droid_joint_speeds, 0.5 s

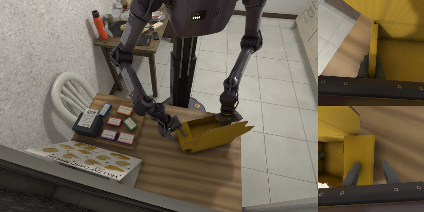R joints 5 35 -19 91 -58 -29 75, 469 -183 80, 29 42 -86, 18 -91 -38, 50. L joints 3 19 -44 87 11 -58 41, 468 96 18, 46 3 -89, 5 -100 0, 9. Torso joints 908. Base. Camera 804 -309 906, -55 6 -83, 18 98 -5

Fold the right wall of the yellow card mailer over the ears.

[0.02, -0.05, -0.04, 0.02, 0.02, -0.06, 0.02, 0.54, 0.00, 0.00, 0.00, 0.00, 0.00, 0.00, 0.00, 0.92, 0.000, 0.000, 0.000, 0.000]
